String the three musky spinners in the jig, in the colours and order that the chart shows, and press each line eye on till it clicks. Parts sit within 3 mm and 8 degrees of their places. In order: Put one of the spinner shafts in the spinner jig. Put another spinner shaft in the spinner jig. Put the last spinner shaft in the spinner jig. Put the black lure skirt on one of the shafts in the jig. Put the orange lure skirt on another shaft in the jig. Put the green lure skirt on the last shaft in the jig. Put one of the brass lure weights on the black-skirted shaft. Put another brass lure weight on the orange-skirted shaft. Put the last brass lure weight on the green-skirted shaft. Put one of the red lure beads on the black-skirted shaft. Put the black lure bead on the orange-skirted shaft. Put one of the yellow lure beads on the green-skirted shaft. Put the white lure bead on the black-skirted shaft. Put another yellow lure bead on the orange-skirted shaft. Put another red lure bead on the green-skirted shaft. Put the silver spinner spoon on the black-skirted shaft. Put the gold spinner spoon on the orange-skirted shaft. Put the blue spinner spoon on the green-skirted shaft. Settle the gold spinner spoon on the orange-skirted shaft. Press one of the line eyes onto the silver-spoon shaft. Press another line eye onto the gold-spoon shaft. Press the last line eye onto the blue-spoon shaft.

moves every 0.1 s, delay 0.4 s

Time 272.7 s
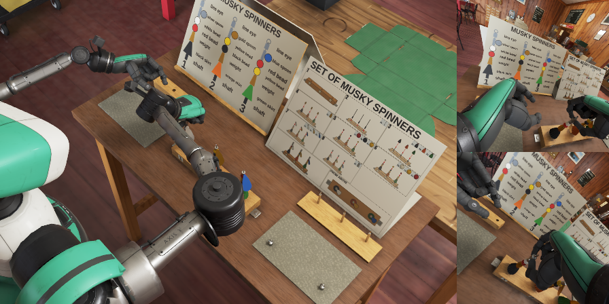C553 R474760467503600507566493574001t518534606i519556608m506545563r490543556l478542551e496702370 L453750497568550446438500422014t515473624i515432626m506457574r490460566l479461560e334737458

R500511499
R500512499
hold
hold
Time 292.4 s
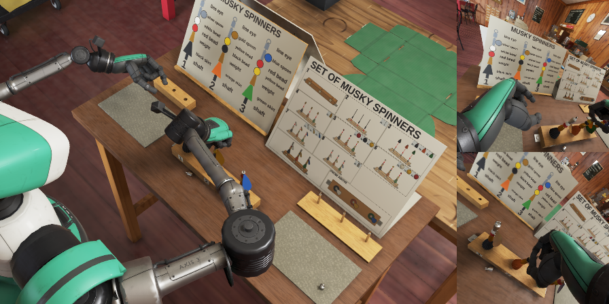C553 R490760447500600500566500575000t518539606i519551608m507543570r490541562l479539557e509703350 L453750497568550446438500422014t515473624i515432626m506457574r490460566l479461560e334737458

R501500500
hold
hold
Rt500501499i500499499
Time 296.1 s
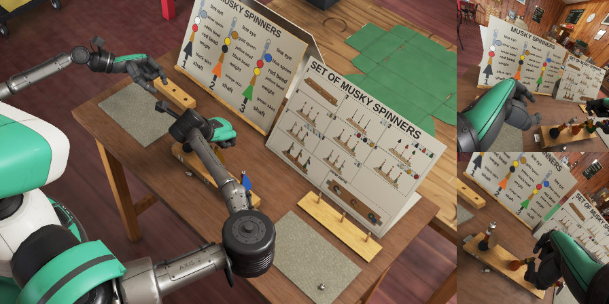C553 R492760447500600500566500575009t518530606i518564608m507543574r490540566l478539560e509703350 L453750497568550446438500422014t515473624i515432626m506457574r490460566l479461560e334737458

R503504499510504510500
R503505499510504511500
R503506499510504511500
R503505499510504510500
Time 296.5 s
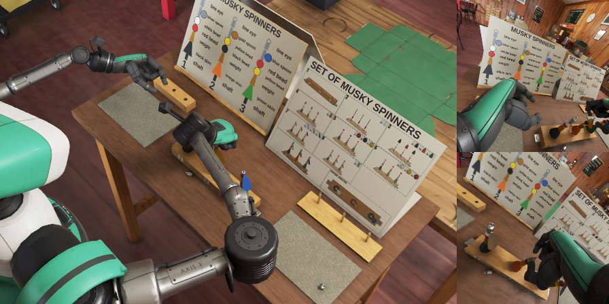C553 R492761448494600506568500573009t518530606i518564608m507543574r490540566l478539560e510704348 L453750497568550446438500422014t515473624i515432626m506457574r490460566l479461560e334737458

R502504499508503508500
R501502499505501505500
R500501500503501503500
Re500497498
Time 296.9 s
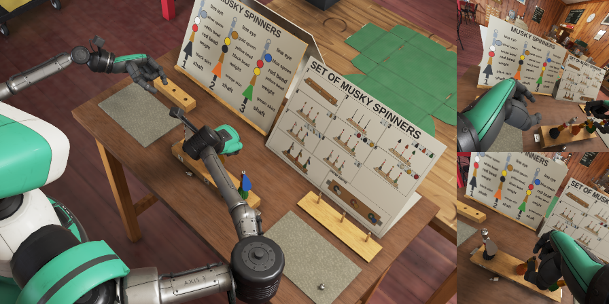C553 R493763448480596521572500569009t518530606i518564608m507543574r490540566l478539560e512709340 L453750497568550446438500422014t515473624i515432626m506457574r490460566l479461560e334737458

R500500500500500500500
Rt500502500i500498500
Rt500505500i501495500
hold
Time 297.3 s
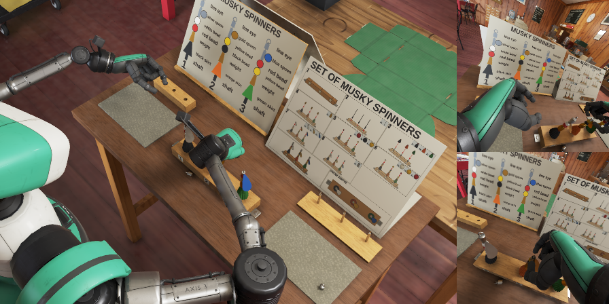C553 R493764448475593528574500567009t518530606i518564608m507543574r490540566l478539560e513712336 L453750497568550446438500422014t515473624i515432626m506457574r490460566l479461560e334737458

Ri501495500
Ri500495500
Rt500496500i500495500
Rt500496500i500495500
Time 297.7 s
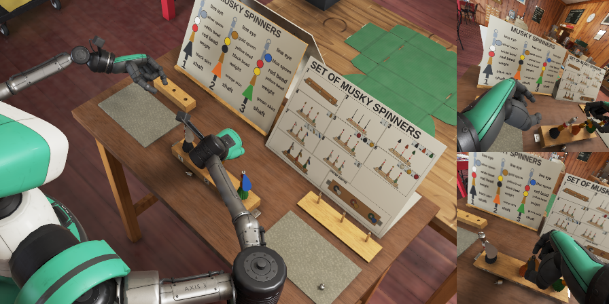C553 R493764448475593528574500568005t518533606i518561608m507543574r490540566l478539560e513711336 L453750497568550446438500422014t515473624i515432626m506457574r490460566l479461560e334737458

Rt500500499i500499499
Rt500505498i500498498m500500498r500500498l501501498
Rt501507498i501498498m500500497r500500497
Rl501501497
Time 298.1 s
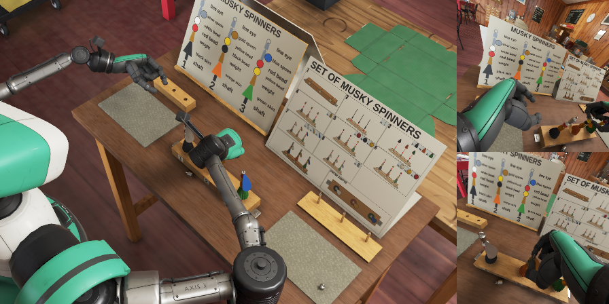C553 R493764448475593528574500568002t518532606i519556608m507543574r490540566l478539560e513711336 L453750497568550446438500422014t515473624i515432626m506457574r490460566l479461560e334737458

Rt500504499i501496498m500500497r500500497l501500497
Ri501495498m500500497r500500497
Ri500495498m500500497l500500498
Rm500500497r500500497l500500498
